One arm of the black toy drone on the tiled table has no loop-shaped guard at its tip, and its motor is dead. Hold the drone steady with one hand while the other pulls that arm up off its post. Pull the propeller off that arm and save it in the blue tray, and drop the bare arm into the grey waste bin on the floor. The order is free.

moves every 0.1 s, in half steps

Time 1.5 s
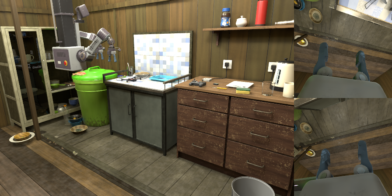C516 R412558767500600500577500436072e405494712 L369558830500600500577500436072e308486822

hold
B502498500
B506491501
B512482502
B519473503
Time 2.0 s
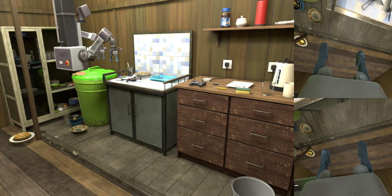C516 R418558767500600500577500436072e410494712 L375558830500600500577500436072e312486821

B525465504
B529458504
B533453505
B536449505
B539446506
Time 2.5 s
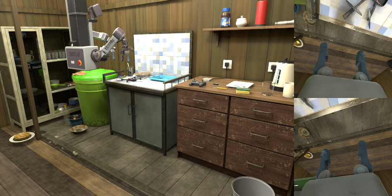C516 R447558767500600500578500438072e438494711 L403558829500600500578500438072e339486819

B540444506
B539444506
B538446506
B536450505
B532454505
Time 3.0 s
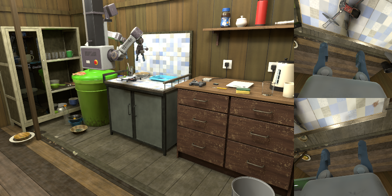C516 R482558767500600500579500439072e475494711 L437557828500600500579500439072e373486817

B528460504
B523467503
B518475503
B512484502
B505493501
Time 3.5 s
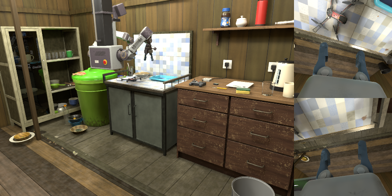C516 R499558767500600500580500440072e495494712 L453557828500600500580500440072e393486816

hold
hold
hold
hold
hold
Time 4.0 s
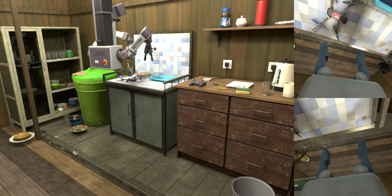C516 R499558767500600500580500440072e495494711 L453558828500600500580500440072e393486816

R487512520502490501486 L495510497500500500480
R476522542506478500500 L490520494
R463534564508466500500 L483530492
R456542576513458501500e517506555 L481538491500502500500
R450546582513456501500e524514566 L476546488
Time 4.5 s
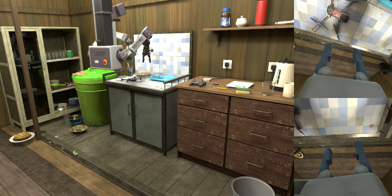C516 R493564778500600505590502457058e497494718 L451563827500600500580500440052e392486818

R448546584515454502500 L474552486
R448546584515454502500 L471554485
R449546586515454502500 L471556485500502500500
R449546586515454502500 L471556485
R447546587515454502500 L471558483
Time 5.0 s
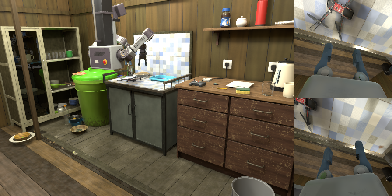C516 R483573796496599513599506489058e499496734 L445575824500600500579500439052e391488822

R446546585515452500500 L471558483
R448546584515452500500 L471558483500502500500
R449546586515454500500 L471558485
R449546586515454502500 L471556485
R449546586515454502500 L472558487
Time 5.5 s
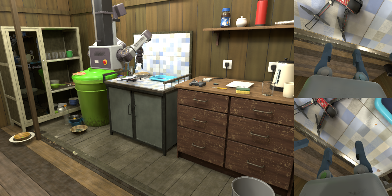C516 R472583814489598520597506523058e496499753 L439587820500600500579501438052e393491826

R448546584515454502500 L474558488499502498500
R448546584515454500500 L482558495
R448546584515454500500 L490554503
R446546585515454500500 L501552510
R446548585515454500500 L509548516
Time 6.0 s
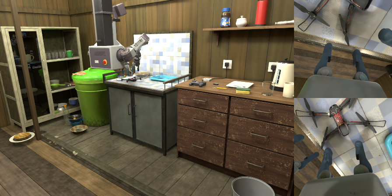C516 R461593832482595524584503554058e490507769 L436599820500600500578500438052e397497829

R446560577513462501500 L513544517
R450572567511472501500 L515538519
R457576549506484500500 L512530515
R466568534 L510524514
R478544518 L506514509500500500500
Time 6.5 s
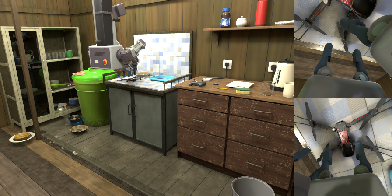C516 R452607843477594525574501567058e481519782 L438606824500600500578500437052e402503831

R490522509
hold
hold
hold
R497520511500498500500 L503522503500498500500
R493538521500494500500 L508542506500496500500
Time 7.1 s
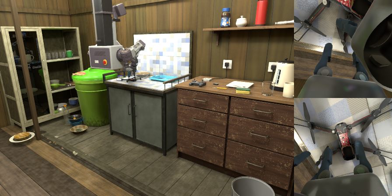C516 R451609844477594525574500567058e480522784 L439607824500600500578500437052e403504831

R490548523 L508552506
R489546522 L505548505500496500500
R490542515 L503544503
R493538512 L501540502
R494526508 L500528500
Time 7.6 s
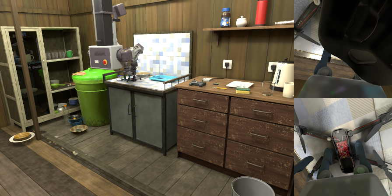C516 R449619848477594524572500569058e475530788 L440618825500600500580500440052e407512833

R497514503 L500514500
hold
hold
hold
R500500500500500500460 L500500500500500500460
R500500500500500500460 L500500500500500500460
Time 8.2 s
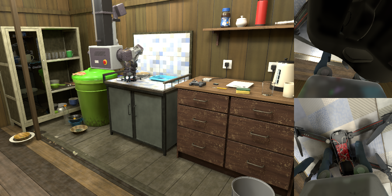C516 R449621849477594525572500569058e475532788 L440619825500600500580500440052e408514833

R500500500500500500460 L500500500500500500460
R500500500500500500460
R500500500500500500460 L500500500500500500460
R500500500500500500461 L500500500500500500463
hold
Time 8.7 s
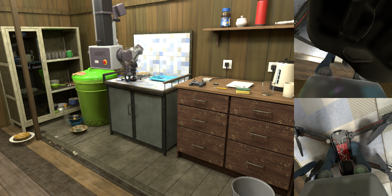C516 R449621849477594525572500569036e475532788 L440619825500600500580500440019e408514833

hold
hold
hold
hold
hold
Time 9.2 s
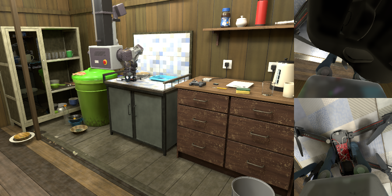C516 R449621849477594525572500569036e475532788 L440620825500600500580500440014e408514833

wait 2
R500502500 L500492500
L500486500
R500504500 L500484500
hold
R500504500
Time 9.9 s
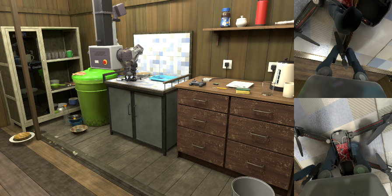C516 R449621849476594525572500569036e475532788 L440617825500600500580500440014e407512833

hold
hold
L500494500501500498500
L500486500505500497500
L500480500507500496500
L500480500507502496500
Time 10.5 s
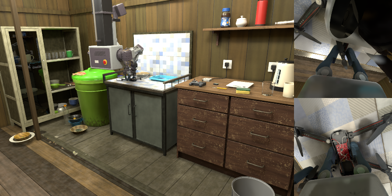C516 R449621849476594525572500569036e475532788 L440615825502600503580500440015e407510832

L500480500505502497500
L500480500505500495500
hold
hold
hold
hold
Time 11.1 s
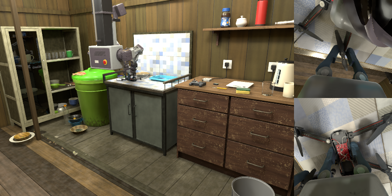C516 R449621849476594525572500569036e475532788 L440612825505600505580500439016e405507831

R500504500500500500514 L487492483
R501500498 L475484469
R506476492 L475476467
R514450484498502501500 L484470477
R526428474496508507500e546448469 L495466491
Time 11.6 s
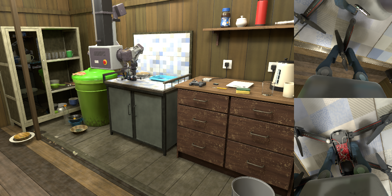C516 R449618848476594525573500569036e476529787 L436609820505600505579500439014e403503830

R534424466494518516500 L500466500
R539434459490526523500 L503466505
R540446456489530528500 L503466505
R538456457487532530500 L506466507499500498500
R532460458487532530478 L506468509497500497500
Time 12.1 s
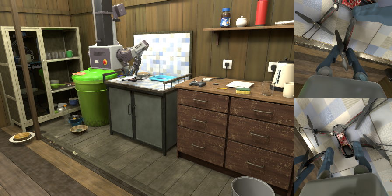C516 R457604840467591524582516555050e490521777 L437601821505600505579499439014e399498829

R525464462487532530500 L508470512492502492500
R513466465487532530500 L509472518486502485500
R503468472487534530500 L511478524479502477500
R493470475487534530500 L512484528473500470500
R484472479486534531500 L512486530468500467500
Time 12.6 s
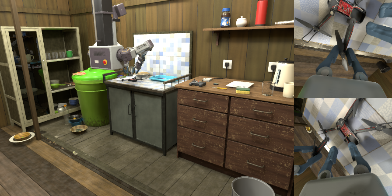C516 R460597832454584527587538531028e500521766 L439596825517598494578483439014e389497836

R478474481487532530500 L513488532468502465500
R474474482487532530500 L513488532467502463500
R473474483487532530500 L512488530468502465500
R473474484487532530500 L511488526471500469500
R473474484487532530500 L508490523477500475500
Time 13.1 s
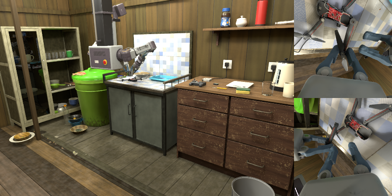C516 R455591829443576532581558506028e506524759 L442593831540587471569451447014e374505848

R473474484487534530500 L506494513485500483500
R473474483487534530500
R473474483487532528500
R473474484487532528500
R475474484489532530500
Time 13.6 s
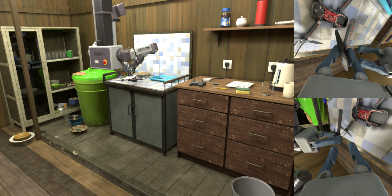C516 R449586825437566540565574482028e510527753 L442592833546582466565443450014e370508851

R475474484489532530500e516524469
R477478485490528525500e512522476
R482482488491522521500
R490488494495514514500 L501500502
R495494497
